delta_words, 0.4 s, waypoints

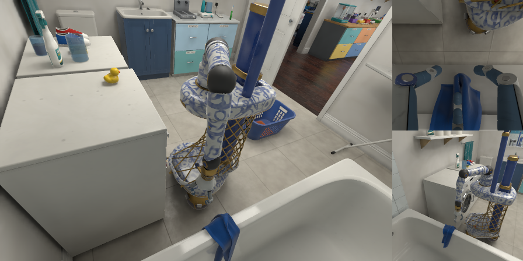R 130 848 501, -1 100 0, 100 1 -5, 71, tips 0 -43 146, 37 22 146, -38 22 147. Camera 1388, 8 66 75, 99 -12 0

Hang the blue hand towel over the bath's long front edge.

R left 4 up 91 away 9 tipaway 0 close 1t500499500i500500500m500500500
